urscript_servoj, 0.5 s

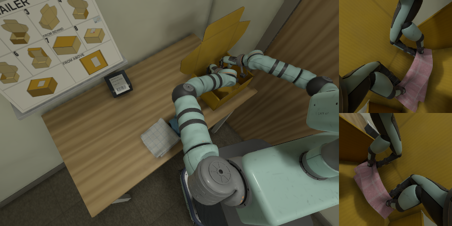R joints 57 43 -55 78 71 -39 9, 627 -130 93, 24 9 -97, 71 66 24, 2, tips 14 26 105, 22 39 105, 4 41 105. L joints 84 16 -91 72 53 -82 116, 593 -39 94, 23 9 -97, -97 2 -23, 4, tips 14 -25 105, 17 -41 105, 4 -42 105. Torso joints 267. Base. Camera 64 361 897, 40 -14 -91, -26 -96 3
servoj([0.9893, 0.7525, -0.9599, 1.3592, 1.2422, -0.6799, 0.1613]) # right
rq_move(249) # right
set_thumb([0.014, 0.026, 0.105]) # right
set_index([0.022, 0.039, 0.105]) # right
set_middle([0.004, 0.041, 0.105]) # right
servoj([1.4700, 0.2750, -1.5834, 1.2552, 0.9189, -1.4276, 2.0321]) # left
rq_move(242) # left
set_thumb([0.014, -0.025, 0.105]) # left
set_index([0.017, -0.041, 0.105]) # left
set_middle([0.004, -0.042, 0.105]) # left
set_torso([0.267])
set_base([0.000, 0.000, 0.0000])

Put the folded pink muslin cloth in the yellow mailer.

servoj([0.9703, 0.7599, -0.9646, 1.3766, 1.2270, -0.6850, 0.1749]) # right
rq_move(255) # right
set_thumb([0.015, 0.045, 0.098]) # right
set_index([0.016, 0.030, 0.100]) # right
set_middle([0.004, 0.035, 0.102]) # right
servoj([1.4523, 0.2677, -1.5830, 1.2592, 0.9172, -1.4274, 2.0418]) # left
rq_move(255) # left
set_thumb([0.014, -0.044, 0.098]) # left
set_index([0.016, -0.028, 0.099]) # left
set_middle([0.004, -0.038, 0.102]) # left
set_base([0.000, 0.000, -0.0001])
